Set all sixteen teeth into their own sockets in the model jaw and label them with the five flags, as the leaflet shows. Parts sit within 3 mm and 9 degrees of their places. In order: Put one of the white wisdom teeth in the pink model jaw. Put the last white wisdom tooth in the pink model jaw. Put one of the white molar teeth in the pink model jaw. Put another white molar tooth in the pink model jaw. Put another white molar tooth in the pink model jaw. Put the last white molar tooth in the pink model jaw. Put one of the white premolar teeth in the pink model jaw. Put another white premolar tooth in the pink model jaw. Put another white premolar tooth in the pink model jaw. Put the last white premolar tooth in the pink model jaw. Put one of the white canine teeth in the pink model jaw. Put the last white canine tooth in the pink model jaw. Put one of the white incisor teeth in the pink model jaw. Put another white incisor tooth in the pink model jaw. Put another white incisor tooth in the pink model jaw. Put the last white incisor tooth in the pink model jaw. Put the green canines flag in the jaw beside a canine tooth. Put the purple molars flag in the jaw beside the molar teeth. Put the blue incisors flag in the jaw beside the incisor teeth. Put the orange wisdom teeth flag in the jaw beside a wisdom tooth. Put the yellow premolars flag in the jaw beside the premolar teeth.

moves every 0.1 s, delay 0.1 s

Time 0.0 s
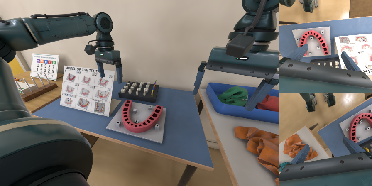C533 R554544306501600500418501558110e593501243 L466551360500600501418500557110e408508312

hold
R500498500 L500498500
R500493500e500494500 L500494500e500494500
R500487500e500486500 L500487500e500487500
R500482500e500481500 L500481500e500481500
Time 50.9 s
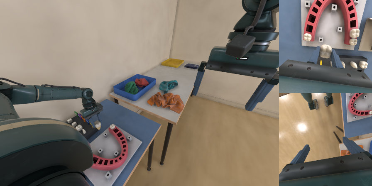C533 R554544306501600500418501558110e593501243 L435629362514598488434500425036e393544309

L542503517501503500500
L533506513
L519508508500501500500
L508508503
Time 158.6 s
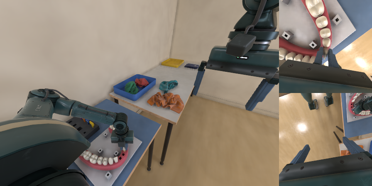C533 R554543306501600500418501558110e593501243 L478646332500600500600500498017e410559325

L501508500
hold
hold
L500501500500500500510
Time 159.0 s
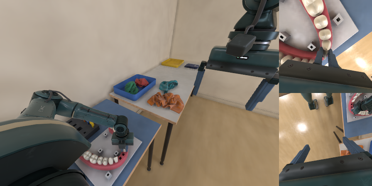C533 R554543306501600500418501558110e593501243 L478650332500600500600500498017e411560325

hold
hold
hold
L499495500
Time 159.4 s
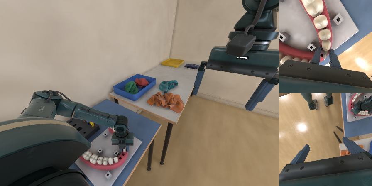C533 R554543306501600500418501558110e593501243 L478650332500600500600500498027e411560325

L499487500
L499480501
L498474502501499500500
L490475505502496500500
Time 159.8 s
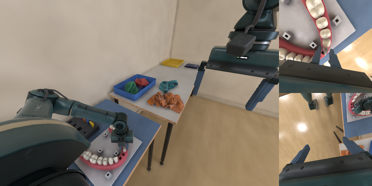C533 R554543306501600500418501558110e593501243 L477644333500600501600500498027e410558324

L478480512504493500500
L466488517505491501500
L459495520505490501500
L454499518506490501500
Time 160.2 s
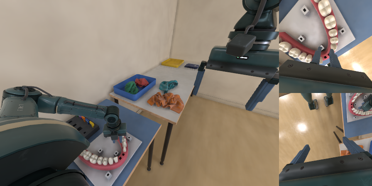C533 R554543306501600500418501558110e593501243 L466636338499600507600500510027e401552318

L450500514506489501500
L448500511506489501500
L446500509507488502500
L446500507507488502500e482486468
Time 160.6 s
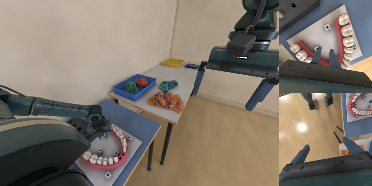C533 R554543306501600500418501558110e593501243 L444636344496599516597500526027e391545306

L445500506506488503500
L446499506506489503500
L445500505506489503500
L445500504506488503500
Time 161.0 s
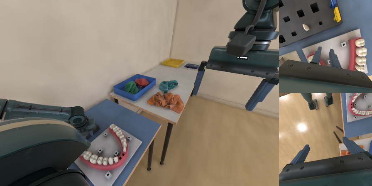C533 R554543306501600500418501558110e593501243 L419636347489596524590500543027e384538292

L444499504506488504500e494492479
L444499504506488504500e495494482
L445499504506488504500e496495484
L445499503505488504500e498496489
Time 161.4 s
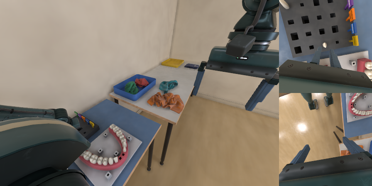C533 R554544306501600500418501558110e593502243 L395636349479593529581500558027e382535284

L445499503505489505500e498498491
L444499502505489505500e499499495
L444499502505488505500e499501497
L444499502505488505500e499505499
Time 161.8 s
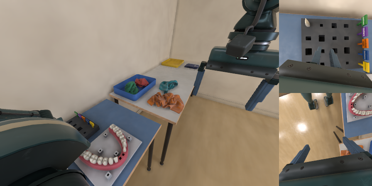C533 R554543306501600500418501558110e593501243 L370635349467589531570500572027e381533280

L445499502505489505500
L449499501504489505500
L455499501503491505500
L466499501502494504500
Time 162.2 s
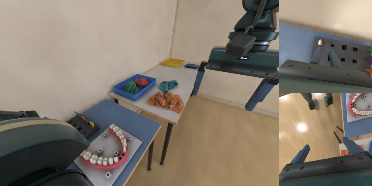C533 R554543306501600500418501558110e593502243 L347635350456584531556500583027e381535281

L480499501
L491500500
L496500500
L498500500
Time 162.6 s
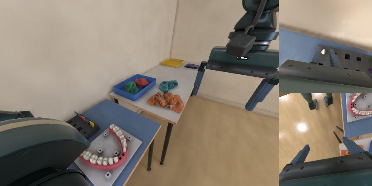C533 R554543306501600500418501558110e593501243 L339635350453583530553500585027e381536284

hold
hold
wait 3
L500507500500499500506e500505501
L500515500e501509506
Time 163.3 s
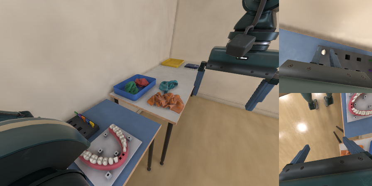C533 R554543306501600500418501558110e593501243 L338635350452583530553500585028e381536284

L500522501e503511512
L500525500
L501522500
L500517500
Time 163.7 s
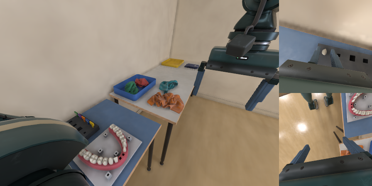C533 R554543306501600500418501558110e593501243 L339645350452583530553500585033e382541289

L500513500e506504514
L500511500e506503514
L500506499
hold
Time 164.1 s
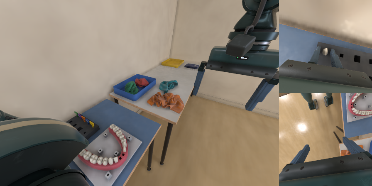C533 R554543306501600500418501558110e593501243 L339650350452583530553500585033e385544295

hold
L500500500
L500500500500500500480
hold
L500500500
